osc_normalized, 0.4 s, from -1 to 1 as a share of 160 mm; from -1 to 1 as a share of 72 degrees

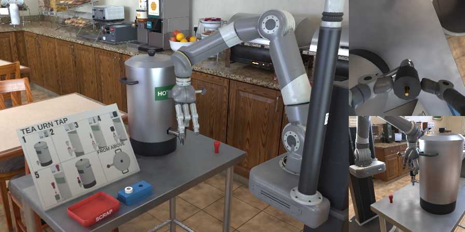R 572 107 178, 0 0 -100, -90 44 0, 40, tips 0 -33 157, 30 112 167, 0 31 160, -30 114 165. Camera -552 1044 759, 73 -58 -35, -62 -78 0

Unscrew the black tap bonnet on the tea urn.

[0.001, 0.000, 0.000, -0.001, 0.002, -0.504, 0.39, 0.000, -0.010, 0.000, 0.000, 0.032, -0.028, 0.000, 0.016, 0.001, 0.000, 0.030, -0.024]
